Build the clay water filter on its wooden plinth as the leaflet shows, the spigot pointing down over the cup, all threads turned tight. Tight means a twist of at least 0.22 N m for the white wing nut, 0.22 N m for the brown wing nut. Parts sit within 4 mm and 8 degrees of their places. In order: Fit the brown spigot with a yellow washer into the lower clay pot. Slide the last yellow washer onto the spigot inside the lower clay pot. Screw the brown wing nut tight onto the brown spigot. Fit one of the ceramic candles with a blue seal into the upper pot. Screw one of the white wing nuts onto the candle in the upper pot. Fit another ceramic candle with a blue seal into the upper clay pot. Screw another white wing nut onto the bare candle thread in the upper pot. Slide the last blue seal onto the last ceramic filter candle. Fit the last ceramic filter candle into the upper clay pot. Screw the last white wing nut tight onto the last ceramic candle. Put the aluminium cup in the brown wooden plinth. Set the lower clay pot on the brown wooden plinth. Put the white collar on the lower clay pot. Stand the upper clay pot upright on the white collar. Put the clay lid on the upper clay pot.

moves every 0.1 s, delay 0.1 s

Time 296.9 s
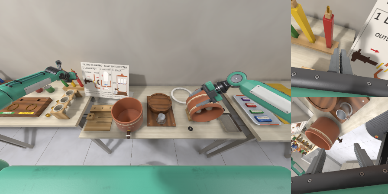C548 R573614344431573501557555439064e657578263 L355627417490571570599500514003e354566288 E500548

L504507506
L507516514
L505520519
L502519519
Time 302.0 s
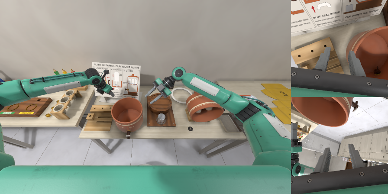C548 R502611342429563468562533429041e618592310 L438632373514595527585503447040e361561299 E500548

R471530485505497473500 L513501489497505500500
R479533484507496474500
R488530486509496477500
R494525489510495482500
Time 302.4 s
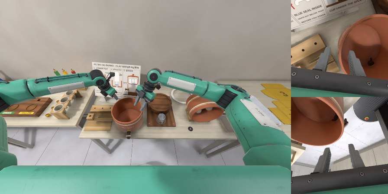C548 R489622337457585468573511432041e597583324 L445633367516597521580500439040e364561301 E500548

R500519492509495487500 L501498499
R502513494507496491500
R502506496
R501501498501499499500
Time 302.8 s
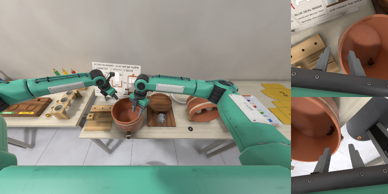C548 R487633333483596479579500439041e587580329 L445633367516597521580500440040e364561301 E500548

R501499499
R501499499
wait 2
L502499499
R502498499
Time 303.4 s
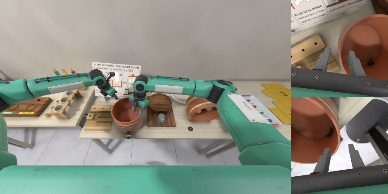C548 R487633333485597479580500440041e587579329 L445633367516597521580500440040e364561301 E500548

hold
hold
hold
R504515501500500500494e502506498 L503515499500500501494
R507531503e504512496 L505531498
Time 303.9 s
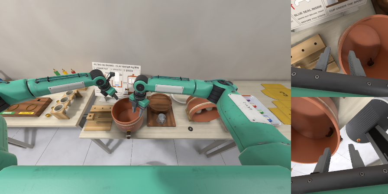C548 R487633333484597479580500440041e587579329 L445633368516597521580500440040e364561301 E500548

R507539503 L505538498
R504537501 L502535499
R502531499 L501529499
R500522499 L500522498
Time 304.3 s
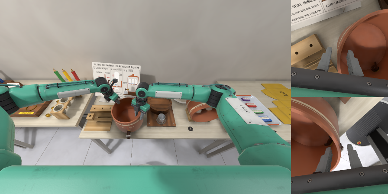C548 R489648334485597479580500440035e588586326 L446648367515597520580500440034e366567303 E500548

R501512499 L501511498
R501504499 L501503499
hold
hold
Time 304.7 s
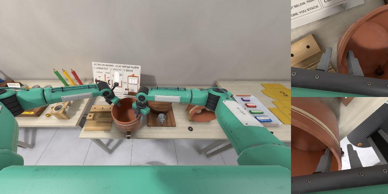C548 R489654334485597479580500440035e588589326 L447654367515597521580500440034e367571304 E500548

R501499499500501500466 L500498499500500500466
hold
hold
L501499499
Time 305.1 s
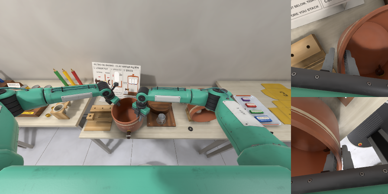C548 R489654334484597479579500439013e587589326 L446654367515597521580500440022e367571303 E500548

R502496499 L500497499
R501485499 L500485499e499490501
R501470499 L500470499
R502454500e504476506 L501453500
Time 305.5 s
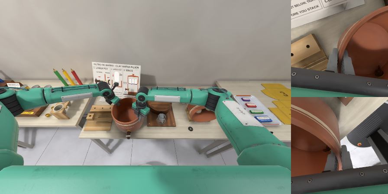C548 R489654334485597479580499440010e587589326 L447654367515597521581500441009e367569303 E500548

R504449499e505473506 L502443498
R509450499e510474504 L508444498
R517456499 L516452499501502499500
R530470499501502499500 L531468501501504499500
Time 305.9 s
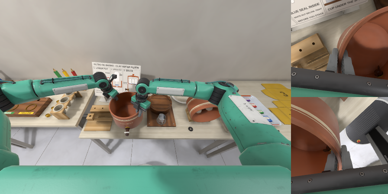C548 R490636333484596479580500440010e590580327 L448635367514597520581501441009e366561303 E500548

R541484499501503500500 L543481502
R547492499500503500500 L549489502500504499500
R548494498499503500500 L550492501500505499500e534501527
R547492498500504499500 L549492500501505499500e534500525
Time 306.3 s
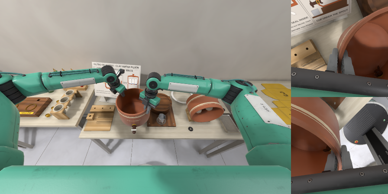C548 R504629333483597480578501438010e604576323 L463628368515597520579501439009e375559311 E500548

R547491497500504499500e540493478 L548492500501505499500e536500524
R546492498500504500500e538492476 L547492500e538501522
R545494499e537494474 L547493502501504500500e540501521
R543494507500504500500e531495477 L544493509501504499500e541501518
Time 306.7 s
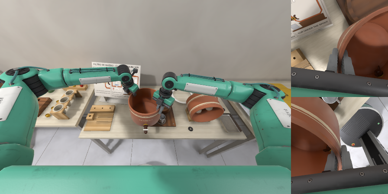C548 R523628332483597481576500435010e620574314 L483628368516597519577500436009e390560321 E500548

R538493517e523494482 L539492519501504499500e538501517
R527492530e509494493 L526491531e535502514
R516492539e497496503 L515491539e529502511
R510493543500502501500e490497509 L508491543e528502509
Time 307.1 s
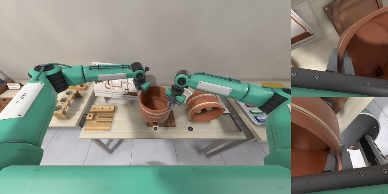C548 R538628340483597481575500433010e629572306 L499628377516597518575500434009e406561329 E500548

R509493544e488497511 L507490543e531502508
R509492541e486497512 L507489541e532503508
R509491538e485497512 L507489538e531503507
R508491531e486498511 L505490531e528503505
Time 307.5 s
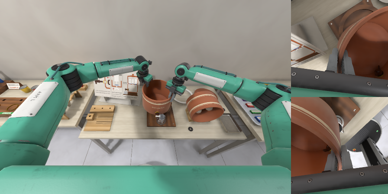C549 R543628358483597481575500433010e625571310 L504628395516597518575500433009e419562331 E500548

R505492523e488498509 L503490523e523502504
R502492512e492499506 L500490512e515501503
Re495499504 Le506500501
R500492499
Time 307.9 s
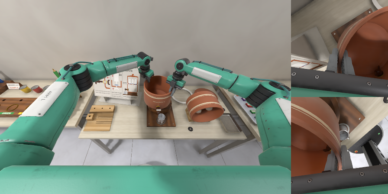C549 R545628368483597481574500433010e621571313 L506628405516597518575500433009e427563332 E500548

hold
R503494500 L499493499
R513499505500499500500 L508498501501499499500
R523504509500497500500 L515503502501497500500
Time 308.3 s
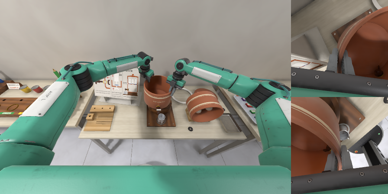C549 R545628368483597481574500433010e621571313 L506627405516597519575500433009e428563333 E500548

R521509507500498501500 L514507502502498500500
R512509503 L507507500
R503505500 L500504498501501499500
R499501500499501500500 L496500498
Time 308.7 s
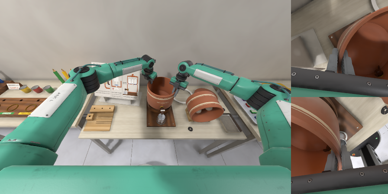C549 R552634371483597481577501437010e622573311 L512633406515597520578501437009e434566332 E500548

R498499500 L496498499
R500500499 L497498499
hold
hold
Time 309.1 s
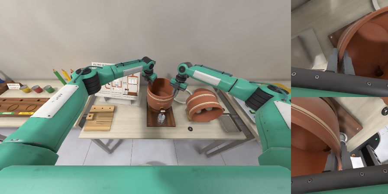C548 R553636372484597480578501437010e622574312 L512635407515597519578500437009e436568333 E500548

hold
R499491499 L497490499
R499485499 L497484499e498491501
R500483500 L498482500
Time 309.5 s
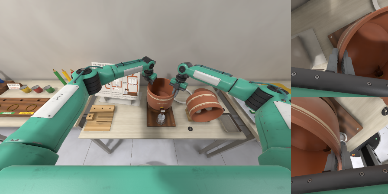C548 R553636372483597480578501437010e622574312 L512635407515597519578500437009e435568333 E500548

R502487500 L499485499
R502495499e497499502 L500493498
R501501499e497500502 L499499499
R500503499e496502503 L498502499
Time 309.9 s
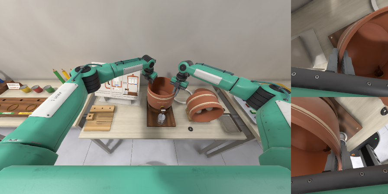C549 R553634372484597480578500437010e623573311 L512633407515597519578500438009e436566333 E500548

R499502499e496504502 L497501499
R499498499e496503502 L497496498
R500495499e497500502
Re497501502 L498493498
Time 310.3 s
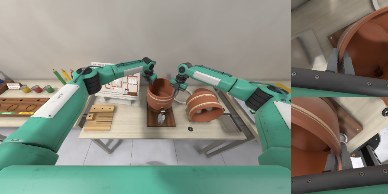C549 R553637372484597481578500437010e622575311 L512637407515597520578500437009e436568333 E500548

hold
hold
R500491499 L498489499
R500488499 L498486499
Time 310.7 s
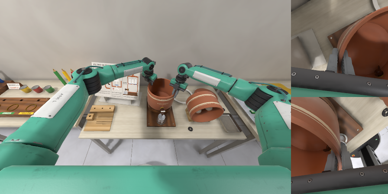C549 R553637372484597481578500437010e622575312 L512637407515597520578500438009e436568333 E500548

R500488499
R499490498500503500500 L499489499501503499500
R499495498 L498494499
R500499499 L498497499
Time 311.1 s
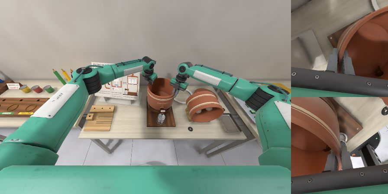C549 R553636372483597480577500436010e622574311 L512635407515597519577500437009e436567333 E500548

hold
R500495500 L498493499
hold
hold
R500496500 L498494499
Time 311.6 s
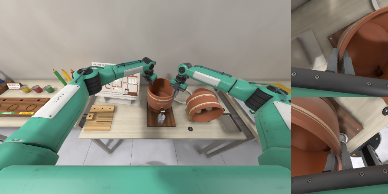C548 R553637372484597481577500436010e622575312 L513637408516597519577500436009e437568333 E500548

R500500499500501501529 L498500499501502500529
R500501499
hold
R498499500499501500500
